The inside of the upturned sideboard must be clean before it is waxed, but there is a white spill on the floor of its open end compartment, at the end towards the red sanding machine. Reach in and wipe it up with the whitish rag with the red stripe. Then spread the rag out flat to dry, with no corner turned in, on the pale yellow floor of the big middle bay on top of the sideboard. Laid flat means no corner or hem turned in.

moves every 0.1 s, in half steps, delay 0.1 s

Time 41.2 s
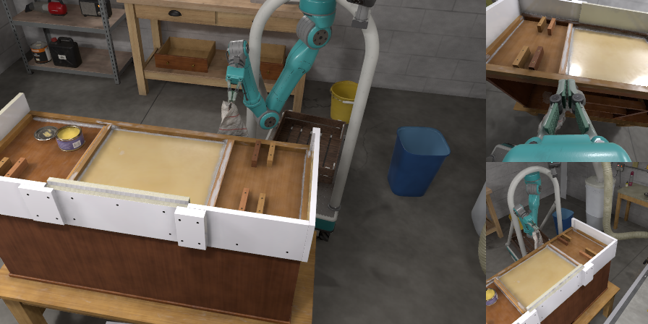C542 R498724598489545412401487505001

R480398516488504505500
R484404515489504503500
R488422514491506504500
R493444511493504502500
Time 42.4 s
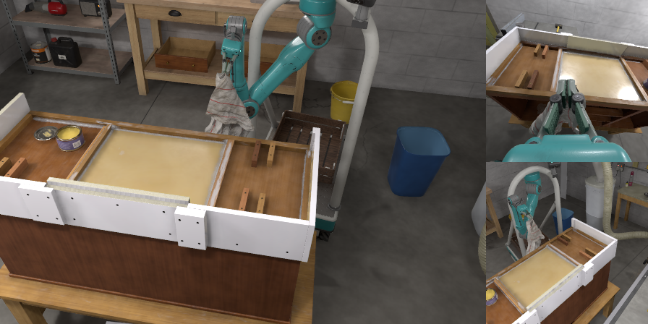C542 R493698601484535408402484511001

hold
R503498503
hold
hold
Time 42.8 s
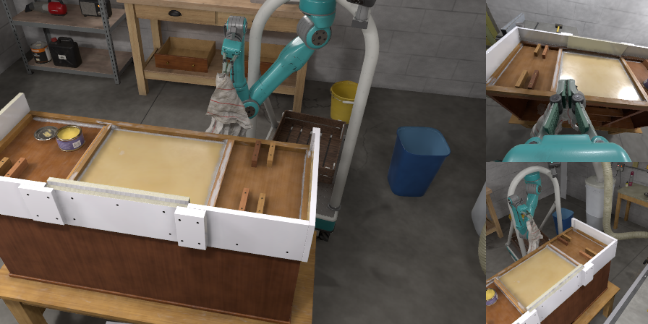C542 R493698602484535408402484511001

hold
R495492478500498500500
R487484452500494500500
R480484429502492499500
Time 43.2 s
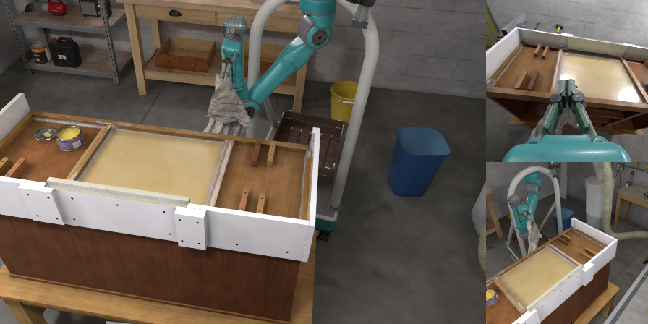C542 R492697598485536408402484510001

R474490420505494497500
R469506414506498491500
R467522416510502486500
R461536423514506485500
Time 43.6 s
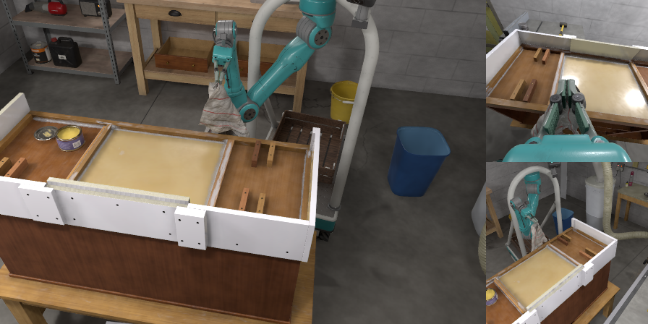C542 R486697580491540409401489505001

R452542433516510483500
R438540450518512486500
R422536467519512490500
R411528485520512493500
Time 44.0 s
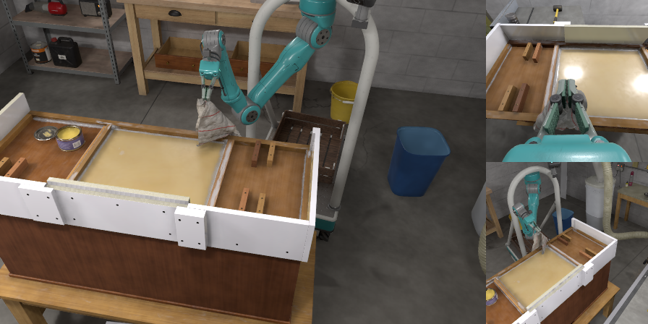C542 R474706566491553416401499510001

R406522496519512496500
R403520501519514498500
R403520501519514498500
R403524499517514498500
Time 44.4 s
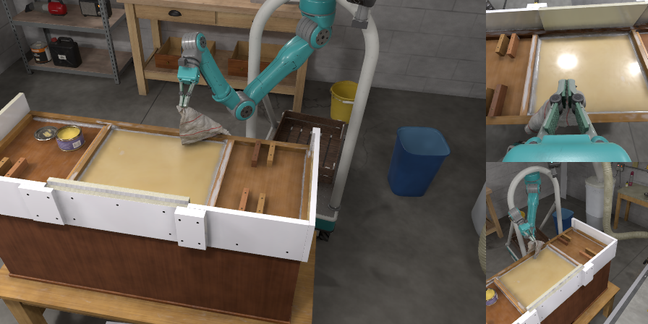C542 R453712564486565425402501519001

R406528496515514497500
R409534492513516497500
R410540489513516499500
R415544488511516498500
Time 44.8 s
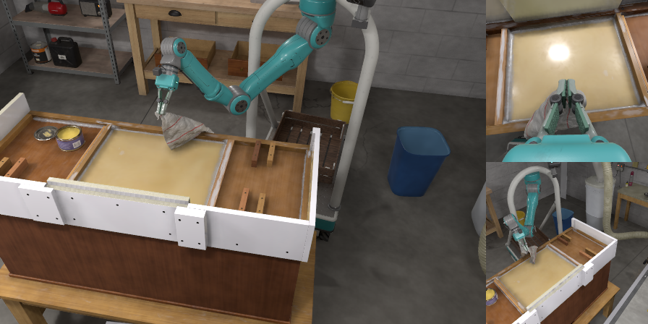C542 R433719561482573434404501528001

R420548483509518498500
R423554479508518500500
R428558474508518500500
R435562472506518499500
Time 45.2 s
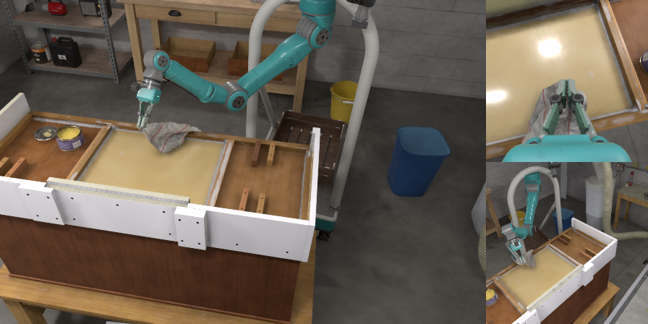C542 R415731556476578442408501539001

R444560470506518499500
R457552475504516499500
R469536482502512500500
R483518492
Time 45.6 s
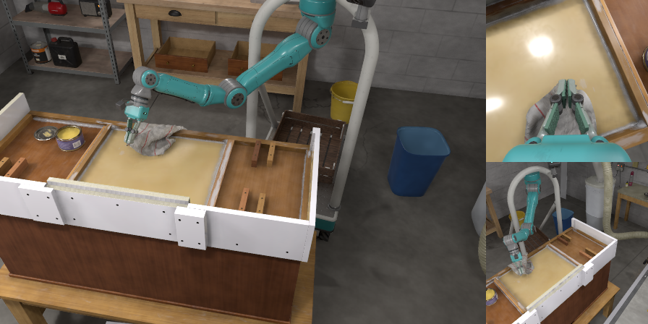C542 R404744550472581449413500549001

R496504499
R501496502500502500500
R501496502
hold
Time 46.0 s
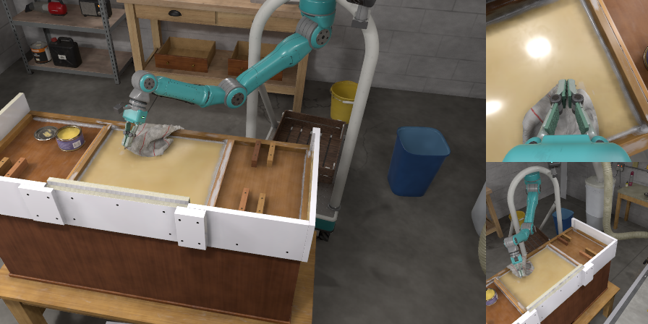C542 R403745549470581449414500551001

hold
hold
hold
R501494502
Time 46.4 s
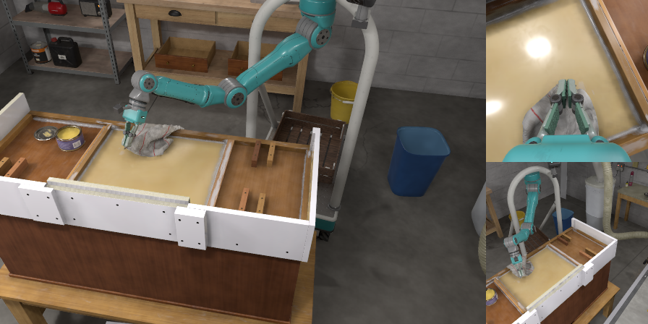C542 R403746549470581449414500551001

hold
hold
hold
hold
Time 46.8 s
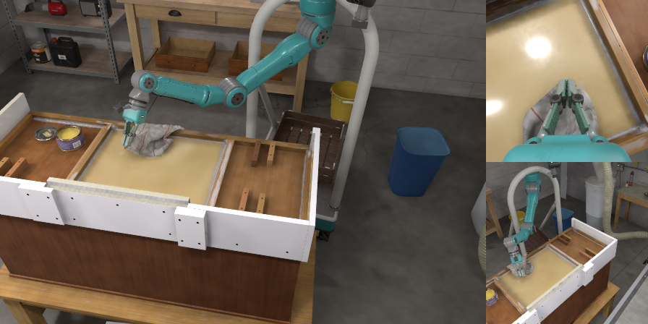C542 R402745549470581449414500551001

R511478505500496502500
R523456506498494501500
R535438508498492501500
R543428508498488501500
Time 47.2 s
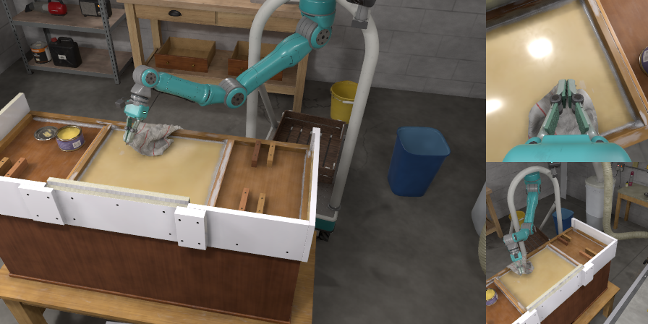C542 R406739550471580448412500548001

R548422505496486501500
R551420502496484501500
R555422501496484501500
R558424500496484501500
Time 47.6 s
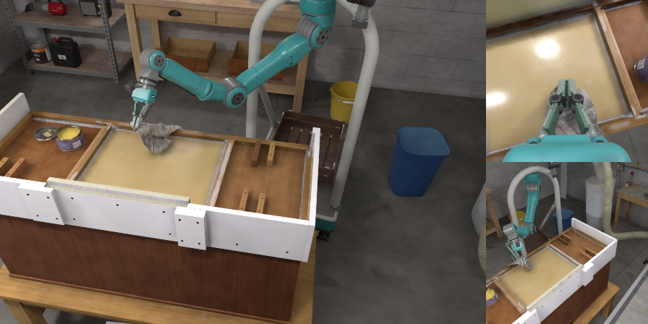C542 R416723551476578443408499538001

R559426496496484501500
R559428494496482501500
R562432492496482501500
R560436490496482499500
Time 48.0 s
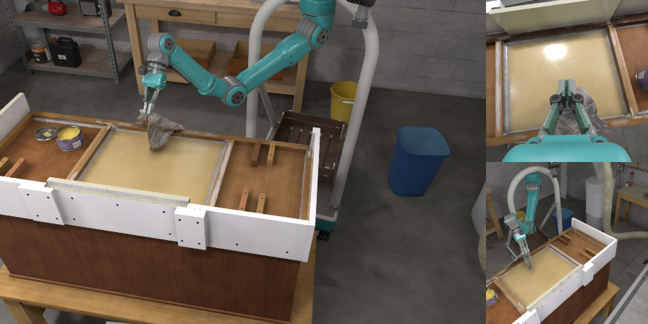C542 R428708550482576438404499527001

R550448489496486499500
R537464492496490499500
R521482497498494500500
hold
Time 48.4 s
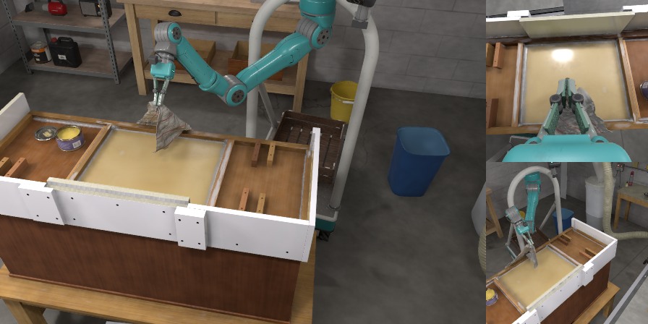C542 R437699548488574434402500518001

hold
R501496502
hold
R501500502
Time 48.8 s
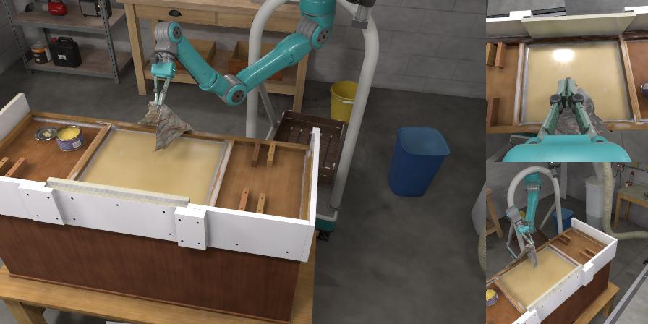C542 R438699548488575434402500518001

R498518501
R491538502
R478552497
R465556492498504500500
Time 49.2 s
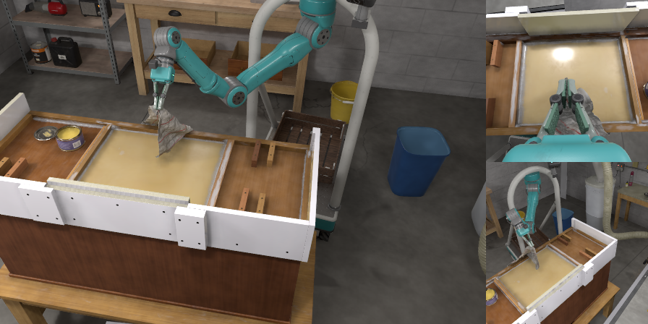C542 R436705548488575434402500518001

R446550485498512500500
R433542478500516502500
R428538472497518503500
R429540470495518503500
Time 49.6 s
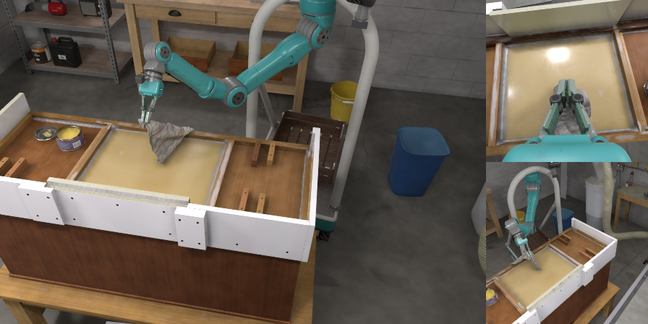C542 R423716543483574435403500526001

R431542471495520503500
R435544470495522505500
R440550469493520504500
R442554469493518504500
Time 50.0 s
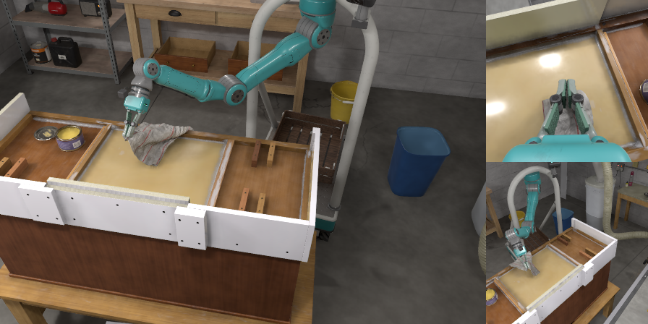C542 R408727536473572436408500540001

R447558471493518504500
R453556472493518504500
R464546479495514505500
R475532486497510505500
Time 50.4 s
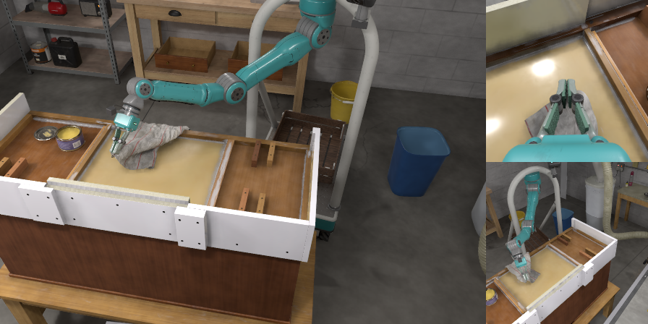C542 R396740530464568437414501550001

R487514493
hold
hold
R504496501
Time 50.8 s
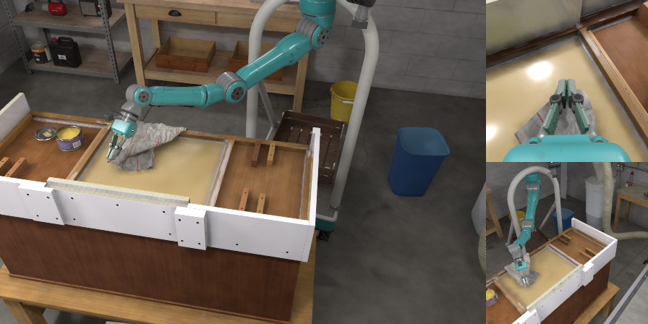C542 R393743528460567437415499553001

hold
hold
hold
R495518495503510497500
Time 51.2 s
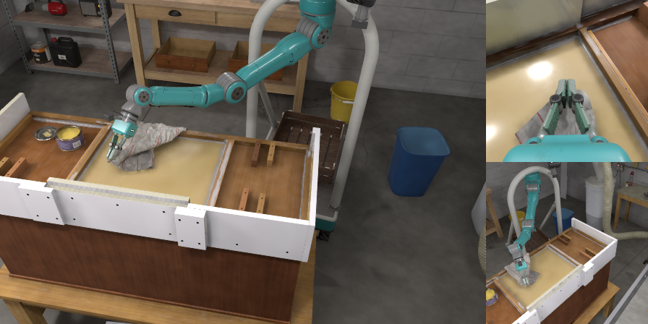C542 R394743528460567437415500553001

R487540487503520497500
R484548480498516501500
R482544481490510508500
R486534488490504508500
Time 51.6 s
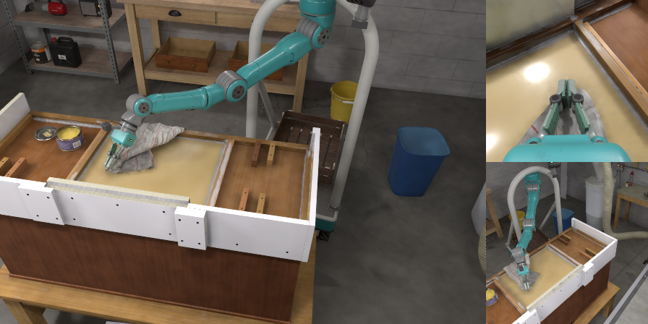C542 R390752525455567441421500561001

R495524495495502505528
R500508500
hold
hold
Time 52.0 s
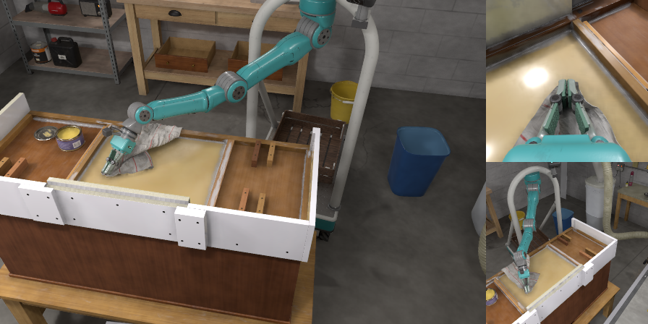C542 R389756523452563439422500562003

hold
hold
hold
hold
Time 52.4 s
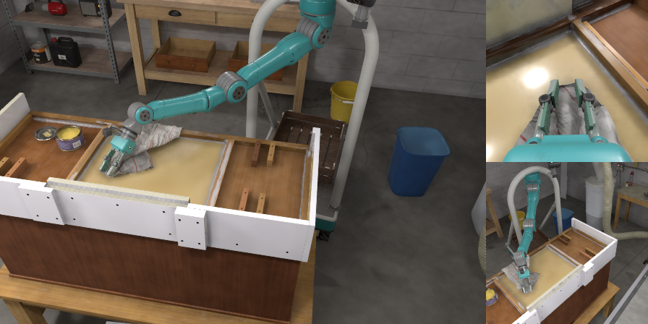C542 R389756523452563439422500562029

R503498503
R505478505
R510454511500498500500
R529432517504492499500
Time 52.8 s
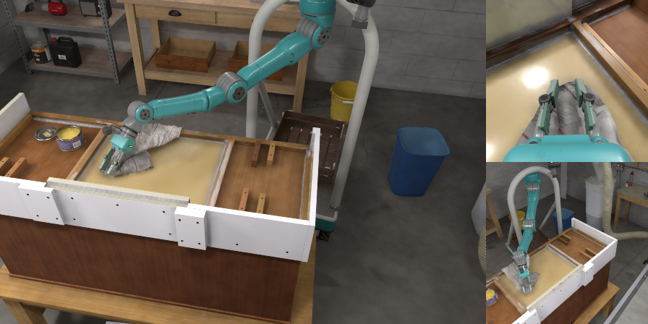C542 R389753524452563439422500562029

R548428522509484496500
R568440525514478495500
R579462530516472492500
R586472529518470492500
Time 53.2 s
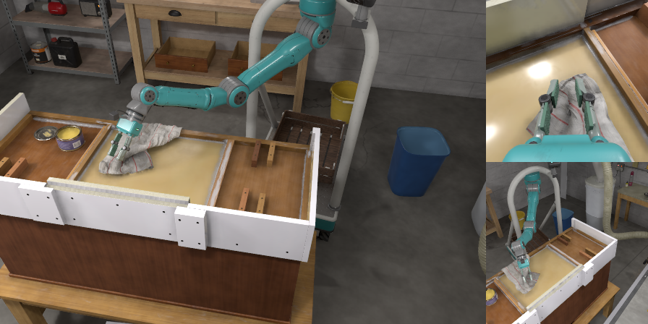C542 R401741529461569439414498552030

R586472529518470492500
R588472529518470492500
R587472531519468490500
R586472529519468490500
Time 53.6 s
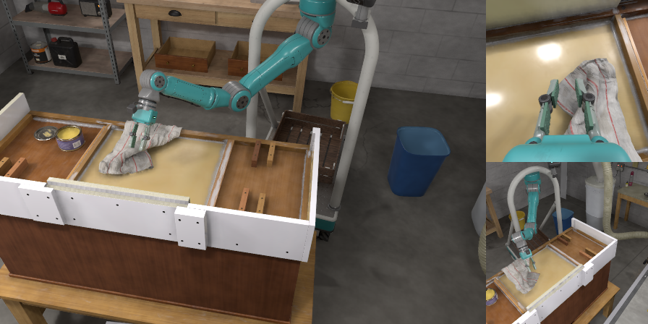C542 R419735535478578442405497532030

R582474528518470492500
R569478523514476493500
R552484517512482493500
R531490509
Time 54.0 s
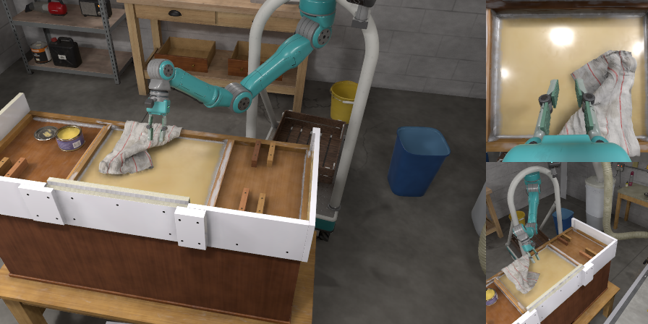C542 R434731540492585448401499513030

R513494505502496499500
R503498503
hold
hold
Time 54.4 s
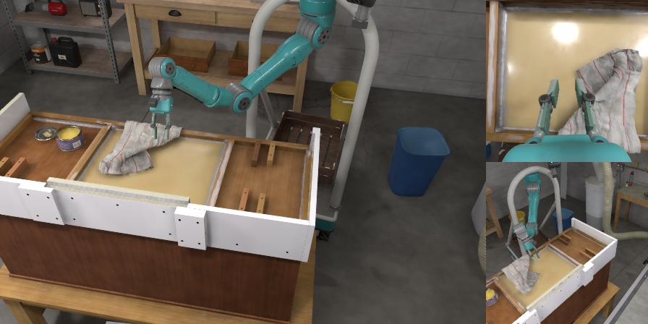C542 R436730541495586450400500510030

hold
R485508494494496501520
R466520486485492501500
R447532479480488499500
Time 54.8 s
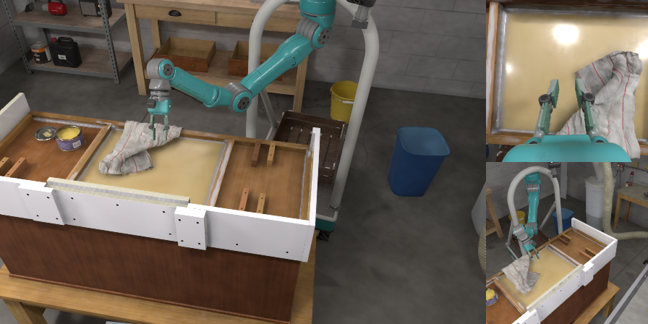C542 R434732540496585447400500508030

R437538472473484500500
R429542470469484501500
R429546470469484501500
R438546475475488502500
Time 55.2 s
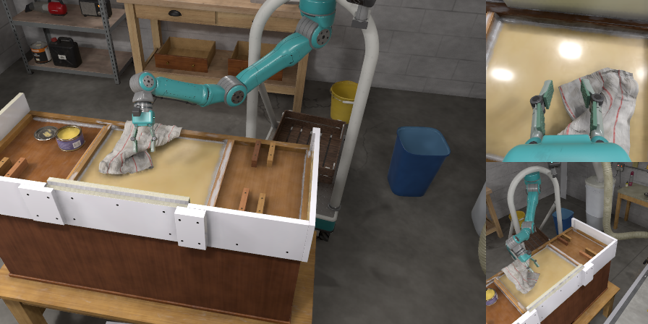C542 R420741533504573432400502496050

R453546482481492502500
R475546492487496501500
R492544498
R500534500
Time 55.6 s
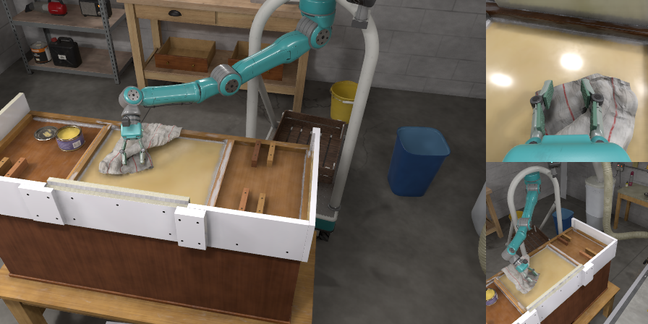C542 R411752530509565424401501489050

R500520498500502502500
R500510484502514500500
R500502467504526501500
R503500455504532501500
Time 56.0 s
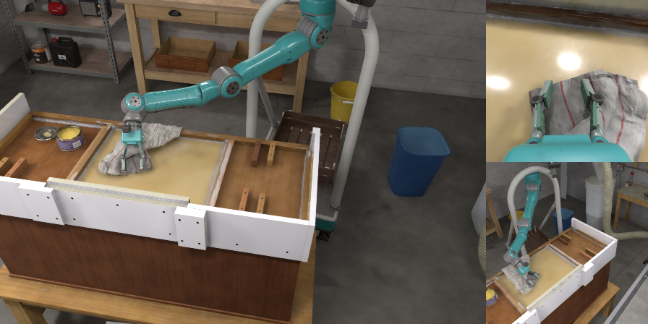C542 R411756527503565424400501496050

R501500453502536500500
R501500455502534500500
R501500463502528500500
R501500478502518500500
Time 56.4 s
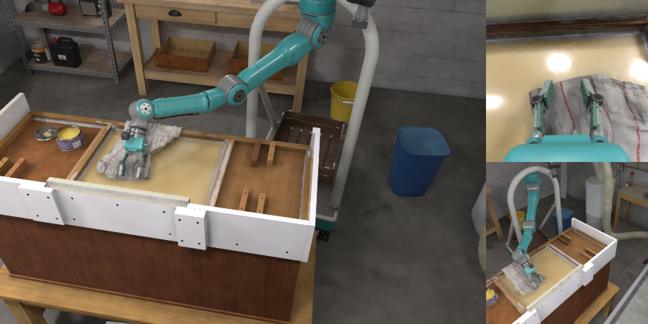C542 R410756518485567427402501520050

hold
hold
hold
hold
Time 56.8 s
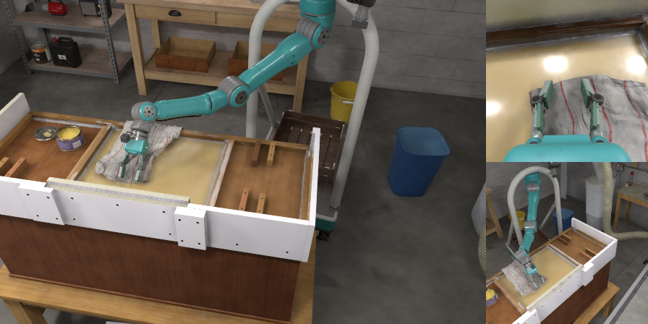C542 R410756516481567428403500526050

R517502481500498500500
R532502460500494500500
R546502447502488500500
R554504445504484501500
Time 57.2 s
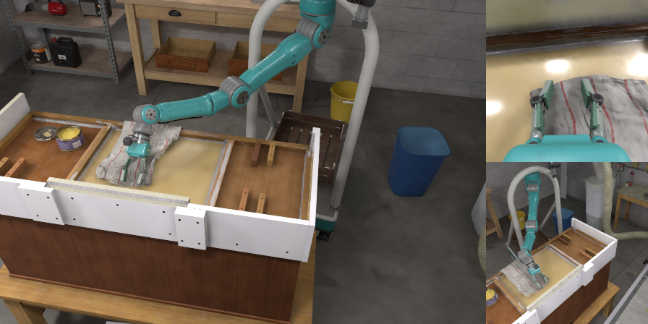C542 R414756510483567428403500523049

R566504450506480499500
R575502463504474499500
R580502476502468499500
R581502487502464499500
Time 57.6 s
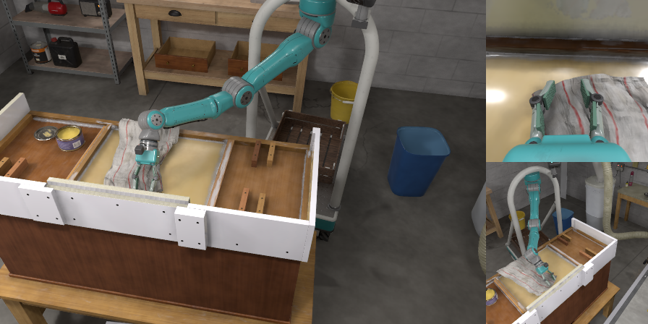C542 R427757501495569428400499507049

R581502495500462498500
R582502503500462500500
R579504515500462500500
R579504521500462498500
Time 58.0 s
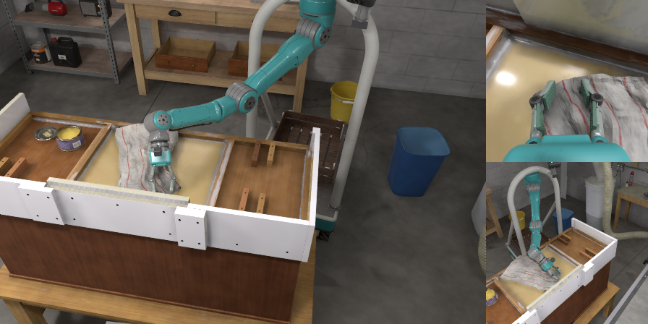C542 R444757500514569429402499480048

R577502531500462498500
R577502537502462499500
R571502546502464499500
R565504553500468498500
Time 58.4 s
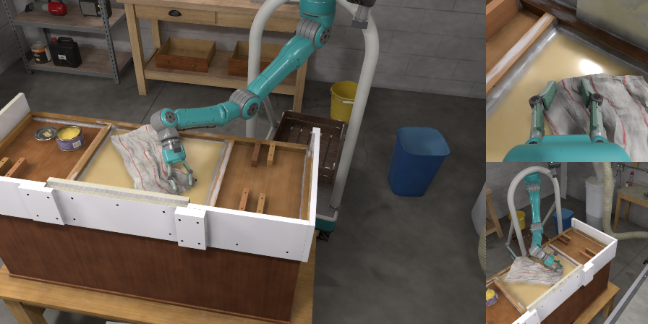C542 R459757507532570436411498455048

R560504560500470498500
R552504564503472497500
R544502558503478497500
R532500547502484499500
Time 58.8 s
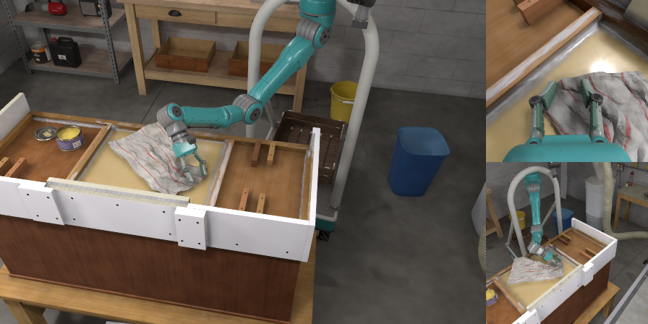C542 R471757519544569443422499438048

R518480529502490499500
R502454519502498499490
R485434521502508499460
R472430530502520499460
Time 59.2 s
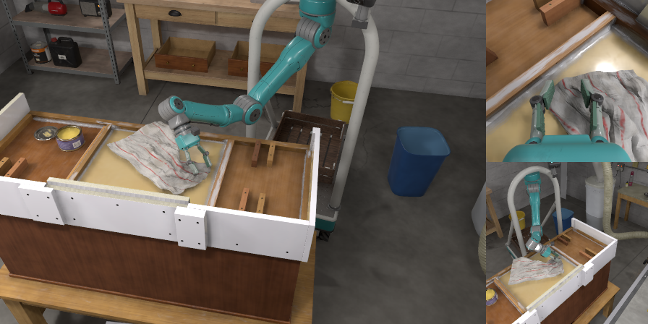C542 R473751525546570445424500435049

R464446537504528499500
R460466538506534501500
R458478537506536501500
R458480539504536501500
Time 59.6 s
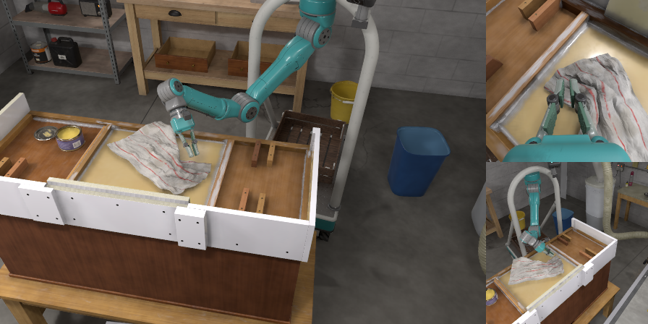C542 R464741532533572439411501454009

R460480538504534499500
R460478538504536499500
R458478539506536501500
R460480540506536501500
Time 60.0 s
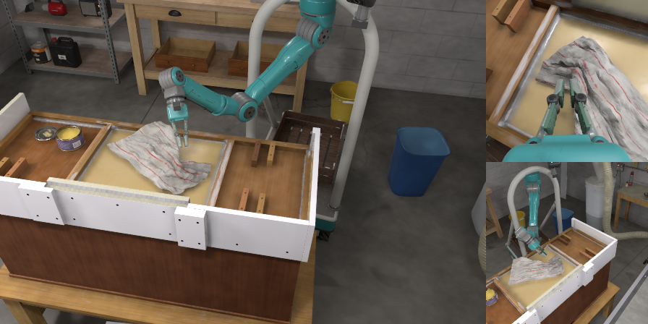C542 R455737541516574435402503479009

R460480540506536501500
R460480540504536501500
R460480538504534501500
R460480540506536501500
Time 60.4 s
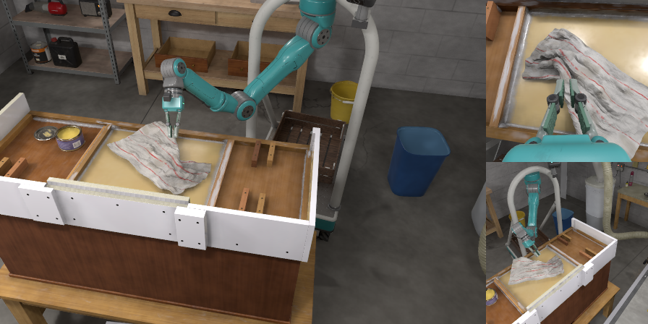C542 R445733549498576436400503507009

R460478540506536501500
R460478540506536501500
R460480540506536501500
R460480540506536501500
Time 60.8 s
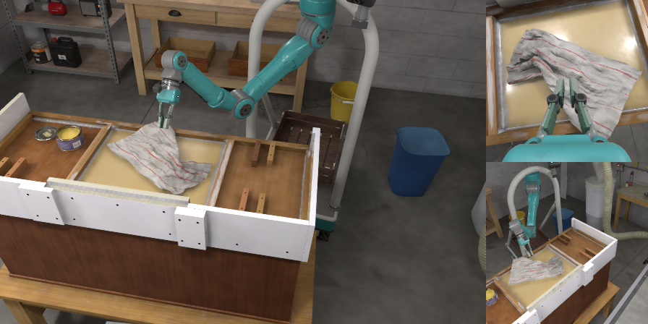C542 R436729557481579442406502533009

R464480537504532501500
R470482530504526501500
R483488519502516500500
hold
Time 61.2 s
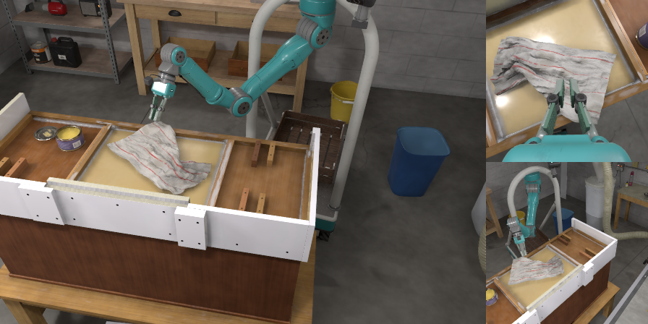C542 R428726564469581450415500553009

hold
hold
hold
hold
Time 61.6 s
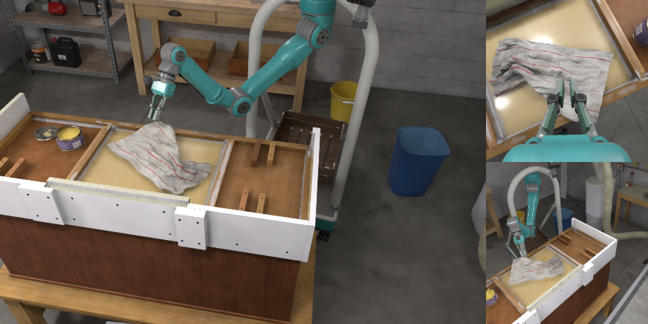C542 R428726564468581450416500554009

R502498500
hold
hold
R503498503
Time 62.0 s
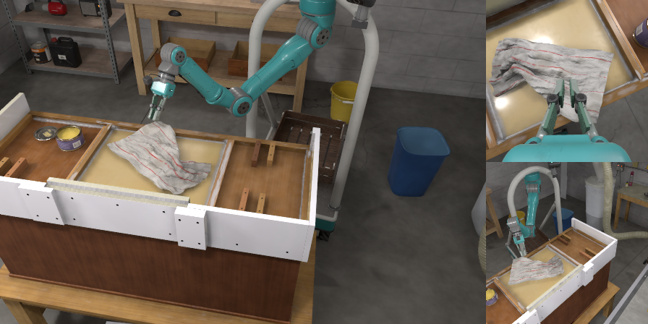C542 R428726564468581450416500554009

hold
R504498499500498500513
R515504487498488500500
R530510477496476499500
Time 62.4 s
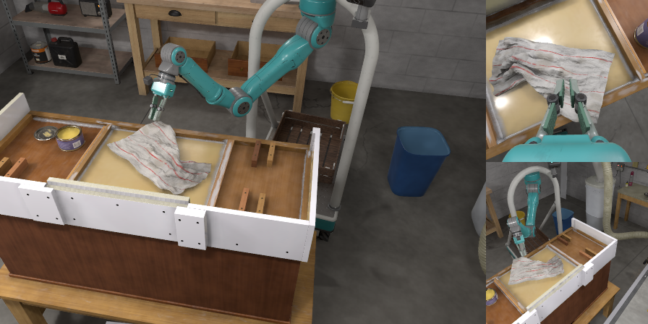C542 R428726564469581449415500552009

R538512470496468501500
R541512469494466501500
R541514467494466499500
R541514467494466499500
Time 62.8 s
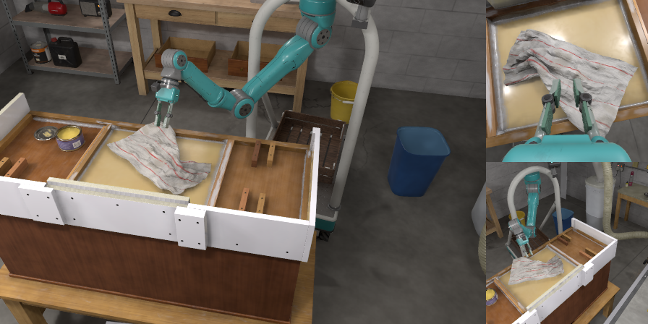C542 R436730557482579441405502531022

R541514467494466499500
R541514467494464499500
R541514467494464499500
R541514469494466499500
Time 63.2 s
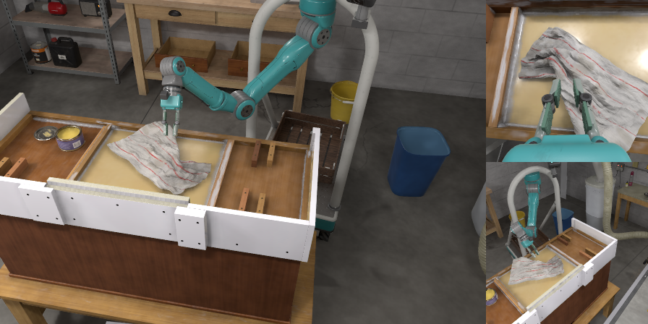C542 R445733549499576435400503505022

R541514469494466499500
R541514469494466499500
R541514469494466499500
R541514469494466499500
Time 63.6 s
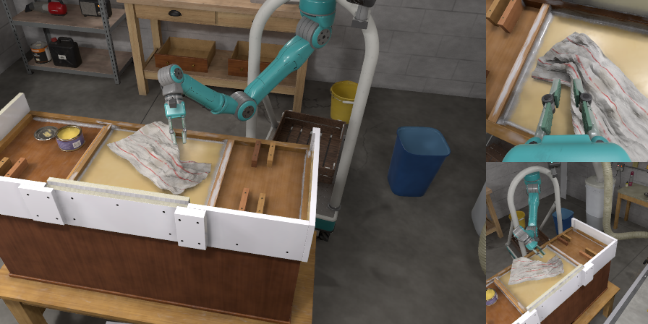C542 R453737542517574434402504479022

R541514469494466501500
R541514469494466501500
R541514469494466499500
R541512469494466499500
